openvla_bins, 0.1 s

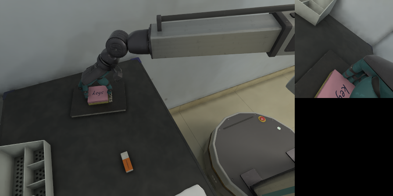R -196 -20 669, 0 61 80, -98 14 -10, 71, tips 15 4 122, 21 90 123, 4 90 123, -13 90 119, -28 85 105. Camera 1299, 0 -60 -80

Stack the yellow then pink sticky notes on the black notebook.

128 128 128 128 128 128 154 128 122 129 128 133 127 128 130 128 128 128 128 128 128 128
